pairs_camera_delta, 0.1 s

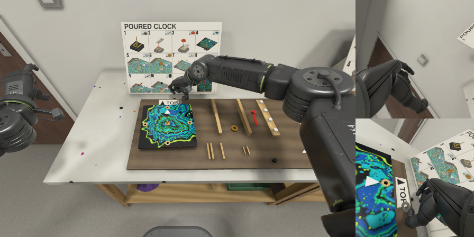R 4 -95 671, 0 64 77, -78 -49 40, 22, tips 13 15 91, 14 64 91, 5 37 62, -8 34 56, -18 33 50. L -405 -107 457, -28 -23 93, 19 94 29, 45, tips 13 0 102, 13 -79 103, 5 -37 62, -8 -34 55, -18 -33 51. Base. Head 0 50. Camera 498, 0 -64 -77

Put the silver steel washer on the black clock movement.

R: position x=+1 y=+4 z=+3 thumb thumb_x=+0 thumb_y=+0 thumb_z=+0 index index_x=+0 index_y=+0 index_z=+0 middle middle_x=+0 middle_y=+0 middle_z=+1 ring ring_x=+0 ring_y=+0 ring_z=+1 little little_x=+1 little_y=+0 little_z=+0 | L: position x=+0 y=+0 z=+0 grip=-1 thumb thumb_x=+1 thumb_y=-1 thumb_z=+0 index index_x=+0 index_y=+0 index_z=+0 middle middle_x=+0 middle_y=+0 middle_z=+1 ring ring_x=+0 ring_y=+0 ring_z=+0 little little_x=+0 little_y=+0 little_z=+0 | base forward=+0 left=+0 turn_left=+0.0 | head pan=+0.0 tilt=-0.1
